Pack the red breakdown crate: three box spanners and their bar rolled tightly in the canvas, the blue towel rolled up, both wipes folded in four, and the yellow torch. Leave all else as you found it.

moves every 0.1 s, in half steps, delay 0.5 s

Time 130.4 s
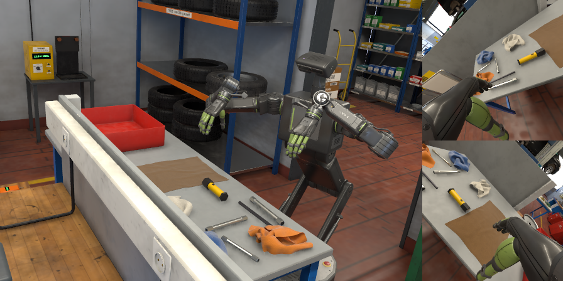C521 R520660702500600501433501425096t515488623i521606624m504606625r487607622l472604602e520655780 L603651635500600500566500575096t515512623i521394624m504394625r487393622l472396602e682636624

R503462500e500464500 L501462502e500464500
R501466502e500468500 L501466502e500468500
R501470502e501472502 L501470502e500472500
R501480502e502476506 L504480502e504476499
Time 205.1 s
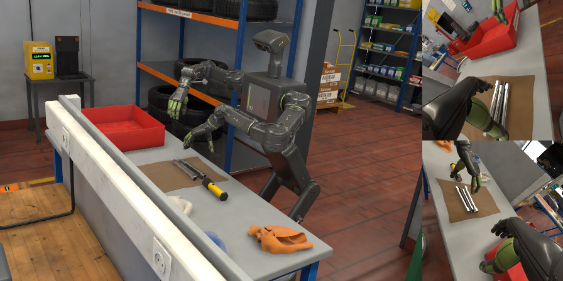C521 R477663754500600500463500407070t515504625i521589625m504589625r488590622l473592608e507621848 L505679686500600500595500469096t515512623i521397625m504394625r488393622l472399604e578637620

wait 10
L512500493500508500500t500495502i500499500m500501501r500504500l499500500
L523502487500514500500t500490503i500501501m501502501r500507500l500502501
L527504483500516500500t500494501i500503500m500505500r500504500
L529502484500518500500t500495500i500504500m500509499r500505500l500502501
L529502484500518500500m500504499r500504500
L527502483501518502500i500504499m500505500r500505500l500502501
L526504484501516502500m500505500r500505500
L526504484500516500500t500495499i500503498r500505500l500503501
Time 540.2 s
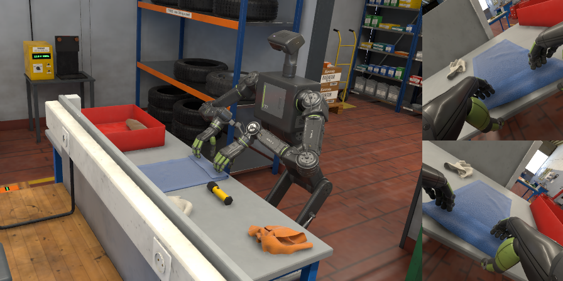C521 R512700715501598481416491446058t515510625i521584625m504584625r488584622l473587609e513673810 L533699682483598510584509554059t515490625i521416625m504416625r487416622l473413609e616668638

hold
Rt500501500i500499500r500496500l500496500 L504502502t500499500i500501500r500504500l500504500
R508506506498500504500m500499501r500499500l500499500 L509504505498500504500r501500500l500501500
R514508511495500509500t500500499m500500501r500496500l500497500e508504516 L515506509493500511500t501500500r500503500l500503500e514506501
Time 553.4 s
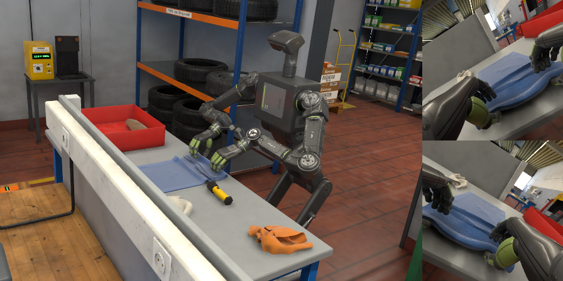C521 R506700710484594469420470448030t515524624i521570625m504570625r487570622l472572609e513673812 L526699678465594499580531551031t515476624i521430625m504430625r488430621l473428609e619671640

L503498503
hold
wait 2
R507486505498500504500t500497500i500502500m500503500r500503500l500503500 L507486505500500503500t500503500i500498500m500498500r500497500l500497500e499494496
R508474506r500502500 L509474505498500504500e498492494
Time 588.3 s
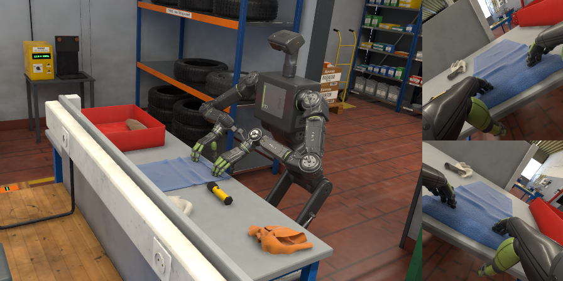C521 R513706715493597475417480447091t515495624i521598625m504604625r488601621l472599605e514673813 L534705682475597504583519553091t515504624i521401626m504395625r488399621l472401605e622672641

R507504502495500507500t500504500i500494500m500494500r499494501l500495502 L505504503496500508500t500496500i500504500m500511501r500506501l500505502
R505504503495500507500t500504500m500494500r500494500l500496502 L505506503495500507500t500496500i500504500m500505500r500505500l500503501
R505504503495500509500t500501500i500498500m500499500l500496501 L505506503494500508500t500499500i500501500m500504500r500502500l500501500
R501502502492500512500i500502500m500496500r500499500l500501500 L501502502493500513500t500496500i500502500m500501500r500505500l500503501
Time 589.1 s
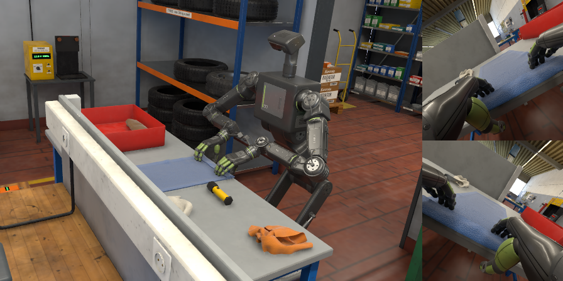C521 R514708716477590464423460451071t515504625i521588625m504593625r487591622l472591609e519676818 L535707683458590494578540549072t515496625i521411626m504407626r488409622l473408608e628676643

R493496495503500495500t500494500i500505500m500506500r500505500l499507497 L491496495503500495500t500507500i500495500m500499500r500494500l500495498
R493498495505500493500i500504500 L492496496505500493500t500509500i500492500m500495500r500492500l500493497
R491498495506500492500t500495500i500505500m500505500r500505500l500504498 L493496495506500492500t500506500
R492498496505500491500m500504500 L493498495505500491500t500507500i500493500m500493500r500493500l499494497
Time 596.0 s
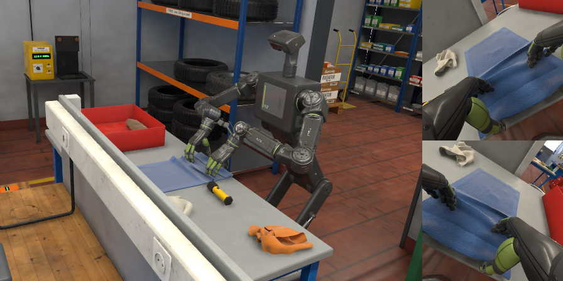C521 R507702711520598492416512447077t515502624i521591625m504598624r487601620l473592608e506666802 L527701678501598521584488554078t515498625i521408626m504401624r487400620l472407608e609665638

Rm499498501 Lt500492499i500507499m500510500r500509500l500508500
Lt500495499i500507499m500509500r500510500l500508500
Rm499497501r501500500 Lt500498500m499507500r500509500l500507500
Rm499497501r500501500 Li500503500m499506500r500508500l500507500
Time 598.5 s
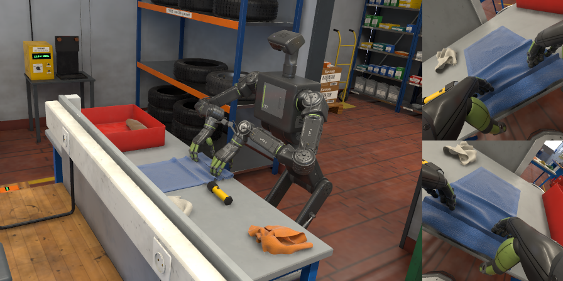C521 R512702714520598492416513447076t515501624i521592625m504592625r487594621l473591609e507666804 L532701681502598522584487553080t515499625i521408626m505400625r487401621l472406608e612665638

R509522508483500527500m499500501l500501500e523518528 L509520505483500530500
R507518505483502527500t500497500i500503500m499502500r500503499l500502500e523520525 L507516505484500528500t500503500i500498500m499503501r500499500l500499500
R504514502483502527500i500503500m499503500l500502499 L505512503483500527500t500504500i500496500m499501501r500497500l500498499
R501510502482500525500t500498500m499504500l500502499 L503508500483500527500t500504500i500496500m500499500r500496500l500497499e525514508
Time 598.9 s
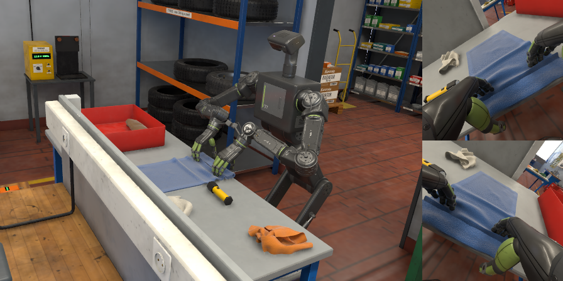C521 R513703715513598488416505446078t515501624i521593625m505594625r487594622l472594607e509668807 L534702683495598517584495553078t515497625i521408626m504400625r488405621l472407608e615667638

R498506501485500523500t500497500i500503500m499505500r500502500l500504498 L500504500486500524500t500504500i500496500m500497500r500496500l500497498e519510508
R497502500488500520500m500503500r500502500 L497502500488500520500i500497500r500497500l500497499
R496498495491500515500i500502500r500502500 L495500497491500515500
R492498494492500509500t500498500i500501500r500502500l499503498 L491500495493500511500t500501500i500499500m500499500r500498500
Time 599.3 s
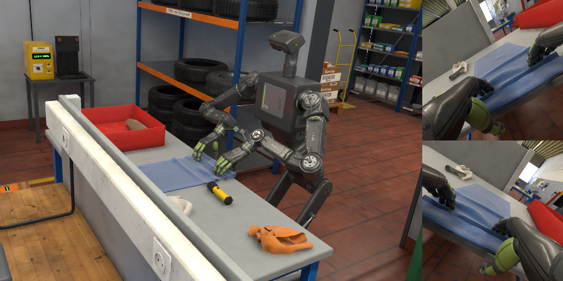C521 R514706715489596473418476448083t515498624i521596625m504595626r488597622l472596607e513672813 L535705683471596502582523552082t515501625i521406626m504403625r488405621l472404607e622672640

R488498492i500501500 L488498492l500499500
R487498493498500501500 L487498493
R492498494 L491496495
hold
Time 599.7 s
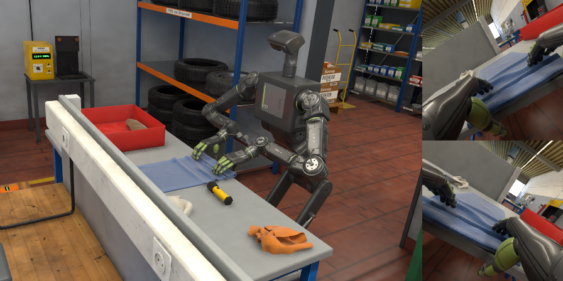C521 R513707715474590464423458451090t515494624i521599625m503600626r488599622l473597606e517675817 L534706682456590493577542549091t515506625i521400626m504400626r488400621l472400605e626675642

Rt501501500
R501496502
Rt501501500i500497500m500499499r500498500l499501499 Lt500499500i500501500m500502500r500503500l500501500
R503496503498500504500t500504501m500500499r500494500l500499501 L504498502498500504500t500498500m500500499r500506500l500503501
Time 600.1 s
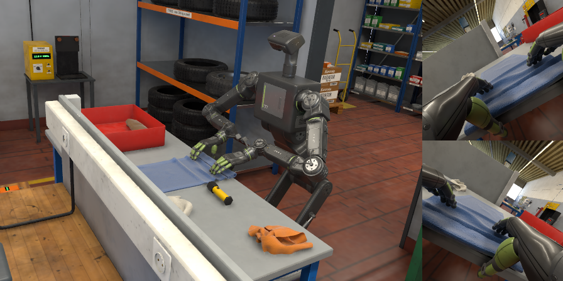C521 R510707713472588461425455452093t514493624i521601625m504600626r488601622l473597606e518676816 L531706680453588491575545548092t515507625i521400626m504400626r488399621l472400605e626675642

R505496503496500508500t500509502i500496501m501499500 L505496503497500505500t500501500i500500499r500502500l500502501
R509496505495500507500 L509494505495500507500t500496500i500504500m500504500r500503500
R509494505495500507500t500509501i500497500m500498500r500498500l500499500 L509494505496500508500m500506501r500504500l499500500
R507494505495500507500i500498500m500498500 L509496505496500508500t500496500i500505500l500501501
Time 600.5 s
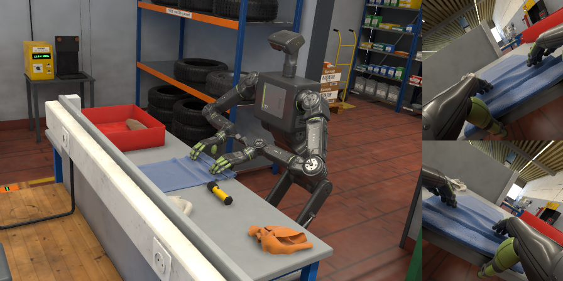C521 R510707713472588461425455452093t515492624i521601625m504600626r488601622l473597606e518676816 L530706680453588491575545548092t515507625i521400626m504400626r488399621l472401605e626675642

R507494505496500508500 L507496505495500507500t500497500i500504500m500505500r500505500l500504501
R507494505496500508500t500506500i500498500m500498500r500498500l500499501 L507496505495500507500t500497500i500504500m500504500r500504500l500502501
R508494504495500507500 L509496505496500508500t500495500i500504500m500504500r500505500l500503501
R508494504494500508500i500498500m500498500r500498500 L509494505496500508500t500497500i500504500m500505500r500504500l500503501
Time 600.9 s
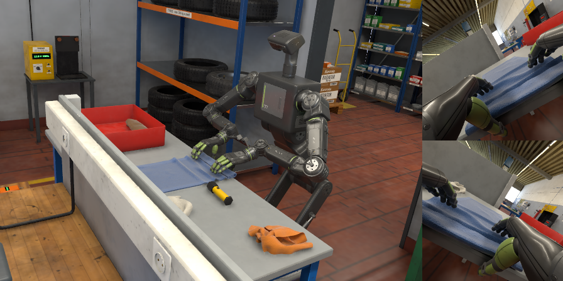C521 R511706713468585459427450453086t515497625i521596626m504599626r488595622l473596607e519676817 L531705681450586488573550547087t515504625i521403625m504402625r488403621l472404607e627676643

R508494504494500508500t500505500i500498500m500497500r500497500l500497501 L508494504495500507500t500495500i500504500m500505500r500505500l500505501
R507496505497500505500i500498500 L507496505495500507500t500498500i500504500m500505500r500504500e501500502
R507496505497500505500t500504500i500497500m500497500r500497500l500498501 L507496505495500507500t500495500i500504500m500505500r500505500l500505500
R507496505497500505500t500504500i500497500m500497500r500497500l500498501 L505494503t500492500i500504500m500505500r500504500
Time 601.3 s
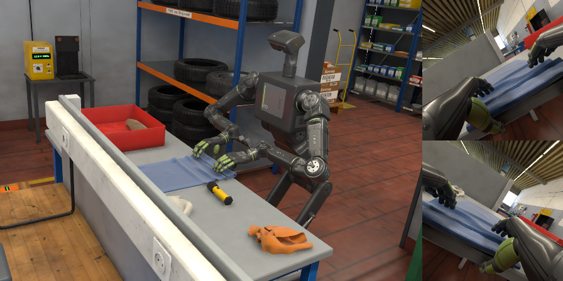C521 R512705714464582456430445455080t515501625i521594626m504597625r488593621l473595607e520677818 L533704682445582486571555545077t515500625i521408626m504409626r488409621l472408608e629677644

R507498505498500504500t500505500i500497500m500497500r500497500 L508496504498498504500t500491500i500504500m500505500r500505500l500505500
R507496505t500506500i500496500m500497500r500497500l500497501 Lt500492500i500505500m500505500r500504500
R505494503498500501500t500507500i500495500m500496500r500497500l500497500 L505496503498500501500t500498500i500504500m500506500r500505500l500505500
R505496503t500508500i500494500m500495500r500496500l500496500 L505494503498500501500t500502500i500505500r500504500
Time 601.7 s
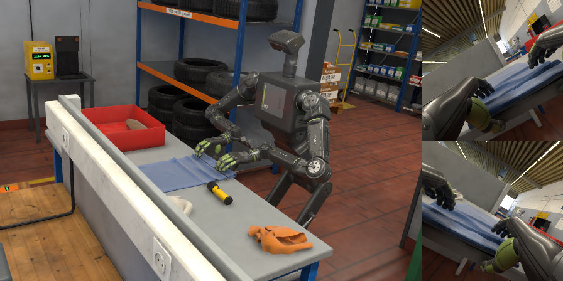C521 R513704715460579453433440457073t515505625i521591626m504594625r488590621l473591608e522678820 L534703682440579483567560543067t515495625i521413626m504414626r488415621l472413609e631677644

R505496503500500503500i500495500m500495500r500495500l500496500 L505496503i500505500m500505500r500505500l500505500
R505496503t500503500m500496500r500495500l500496500 L505496503498500501500i500505500m500504500r500505500l500504500
R504494502498500501500t500504499i500497499m500496500r500495500l500495500 L505494503i500505500m500505500r500505500l500505500
R504494502498500501500t500504499i500496499m500496500r500495500l500495500e496498498 L505496503500500503500i500506500m500504500r500504500l500504500
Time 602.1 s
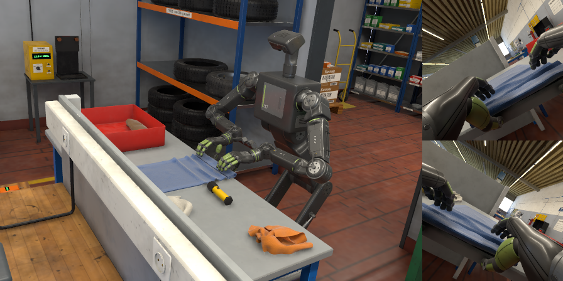C521 R514703716458577452434438458064t515510625i521587626m504591625r488587621l473589609e523679821 L535703683439577481566562542053t515487625i521418626m504420626r488420621l472418609e632678645

R504496502t500506499i500495500m500495500r500495500l500495500 L504496502i500506500m500505500r500504500l500505500
R503496500498500501500t500505499i500496500m500495500r500495500l500496500 Li500506500m500504500r500504500l500504500
R503494500t500505500i500496500m500496500r500496500l500496500 L501494502t500496499i500502499m500501499r500506500l500506500
Rt500505500i500496500m500496500r500496500l500496500 L501494502498500501500t500498500i500502500m500502500r500502500l500501500
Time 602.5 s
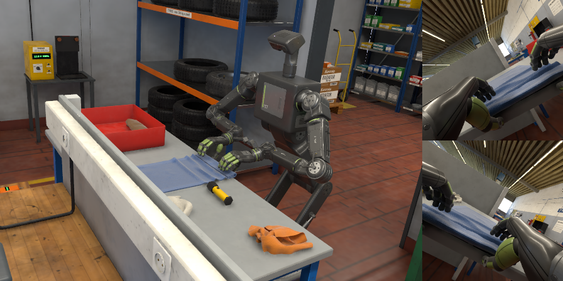C521 R515703716457576452435437458053t515515625i521581626m504585625r488581621l473583609e524679821 L536702684438576481565563542049t515489625i521424626m504426626r488426621l472424609e632678645

R501496502498500501500t500505500m500497500r500496500l500496500 Lt500486500i500505500m500505500r500504500l501505500
R501498502500500503500t500505499i500496499m500496499r500496500l500496500 L501498502498500501500t500486500i500504500r500504500
R501500502498500504500t500506499i500496500m500496500r500496500l500497500 L501500502497500503500t500485500i500505500m500506500l500505500
R500500500498500504500t500507499i500496500m500496500l500497500 L503500500498500504500t500487500i500505500m500505500r500504500l500504500
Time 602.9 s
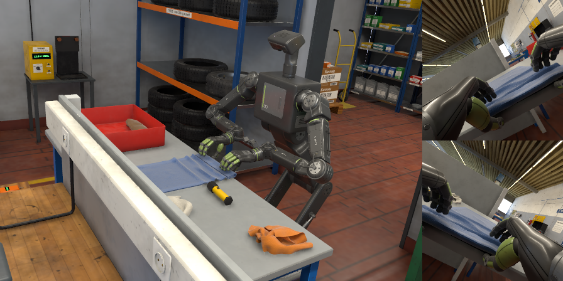C521 R516702716456575451435436459043t515519624i521576625m504579625r488575622l473577609e523679821 L536701684437575481564564542043t515489625i521431626m504432626r488431621l472430609e632678645

R500502500497500505500t500507499i500497500m500497500r500498500 L503502500498500504500t500492500m500506500r500504500l500505500
R500502500497500505500t500506499r500498500l500497500 L499502498497500505500t500500499i500505500r500504500
R499502498497500505500i500498499m500498499r500497500l500497500 L496502498497500505500t500493498i500502499m500502499r500507500l500506500
Ri500498500m500498500 Lt501487497i500504499m500502499r500506500l500505500
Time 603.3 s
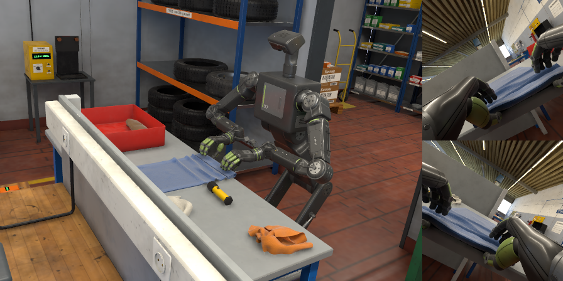C521 R516702717455575451436435459035t515523624i521572625m504575625r488571622l473573609e523679821 L536701684437575480564565541026t515476625i521435625m504436626r488436621l473435609e632679645

hold
R496500498500500500500 L496498495
Rt500505499i500499500m500499500r500499500l500499500 L495498494500500500500
R495498497502500499500m500499500 L493496495i500501500r500501500l500501500
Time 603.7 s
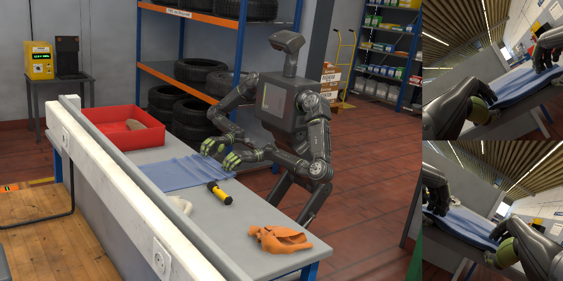C521 R516702717453572449439432461029t515525624i521568625m504572625r488568621l473570609e524679822 L537701684434572478562568540016t515472625i521440626m504442626r488441621l473440609e633679646

Rl500499500 Lm500501500
R500498500502500496500t500506500i500499500m500499500r500499500l500499500 L499496498500500497500t500489497i500501500
R507498505504500492500t500506499 L504496502505500493500i500501500r500501500l500501500
R511498507507500489500i500499500m500499500r499499500l500499500 L509496505506500492500t500490498
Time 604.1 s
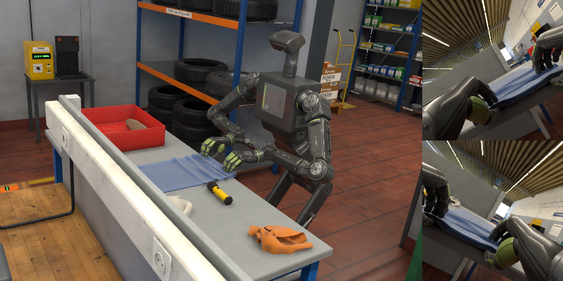C521 R517702717452571449439431461027t515526623i520566625m504570625r488566621l473568609e525680822 L537701685434572479562568539011t515469625i521443625m505444625r488446621l472444609e634679646

R513498510507500489500t500504499i500498500m500498500r499498500l500498500 L515498509507500489500t501492498i500502499m500502499
R516496510507500489500t500504500i500497500m500498500 L516496510507500489500i500503499r500501500
R516496510507500489500t500499502i501497501m500496501r500495500l500495500 L516496510507500489500l500501500e493496495
R515496509507500489500t500499502i501497501m500496501r500495500l500495500 L515496509507500489500e493496495
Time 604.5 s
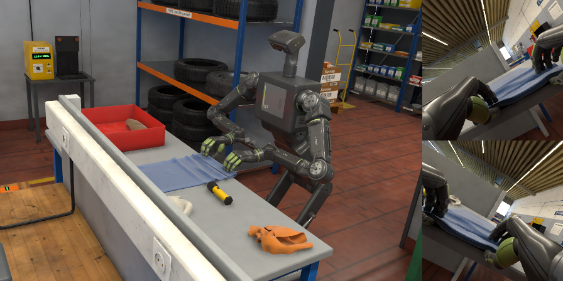C521 R517702717454573450437433460024t515528624i520565625m504569625r488565621l473567609e524679822 L538701685436574479563566540005t515464624i521444625m505444625r488447621l472445609e634679646

R513498510508500491500t500500501i500496500m500496500r500495500l500495500 L513496510507500489500r500501500e496498498
R511498507505500493500t500504501i500494500m500494500r500495500l500494500 L511498507504500492500
Rt500505500i500494500m500494500r500495500l500495500
Rt500505500i500495500r500495500l500494500
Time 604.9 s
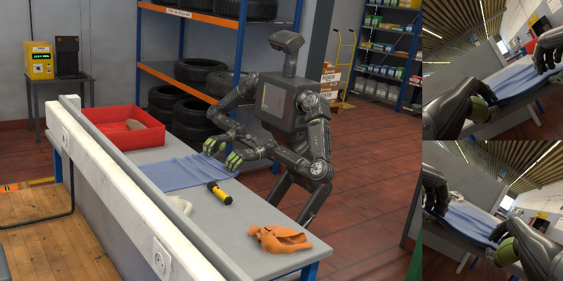C521 R519702719460579453432440457017t515533623i520564625m504567625r487563621l473565609e524679822 L540701686441579483567560543004t515463624i521443625m504444625r488447622l472446609e634679646

Rt500506500i500494500m500494500r500495500l500494500
Rt500505500i500494500m500494500r500495500l500494500
Rt500506500i500493499m500494500r500495500l500495500
Rt500509499i500492498m500494499r501496500 L500498500
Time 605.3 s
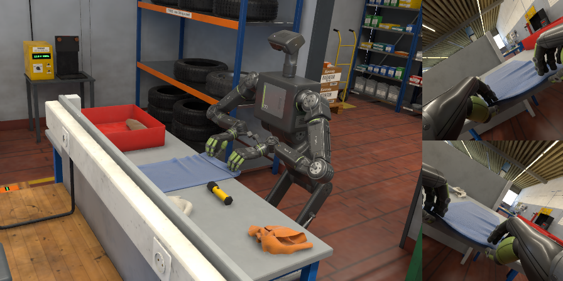C521 R522702721465583457429447454012t515533624i521559625m504562625r487557622l472559609e524679822 L543701688447583486571553546004t515463624i521444625m504444625r488448622l472447609e633678645

Rt500507499i499495498m500494499
Rt501509497i499494498m500498499 L500498500
Rt502516495i498491497m500496498r500499500 L500498500
Rt503522491i498487495m500494496
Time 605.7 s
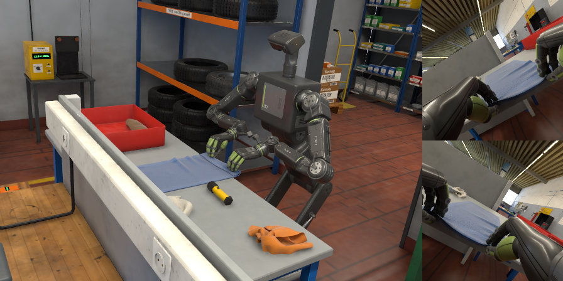C521 R522702721466584457428447454002t515537626i522554627m504554626r487550622l472551610e524679822 L543701688447584486572553546004t515463624i521444625m504444625r488448622l472447609e633678645

Rt503524491i498486495
Ri499487495
R501500502497500505500t503519493i500490496m501496498r500502500l500502500
R503502503493500511500t502511496i501496498m500499499r500505500l499505500
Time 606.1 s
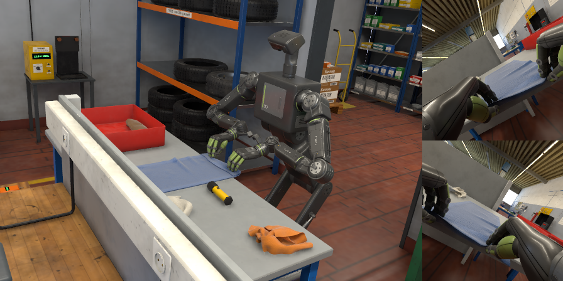C521 R522702721466584457428447454000t514537626i521552626m504552626r488547622l472549610e524679822 L543701688447584486572553546004t515463624i521444625m504444625r488448622l472447609e633678645

R504502505492500512500t502498499i500508500m500508500r500509500l500511500
R505502503491500515500t501503499i500504500m500502500r500506500l500506500e505502503
R505502503491500515500t501493499i500514499m500512500r500511500l501509500
R505500503490500513500t501498499i500506499m500502500r500504500l501503500
R505504503492500512500t500491500i500510500m500509500r500511500l500506500
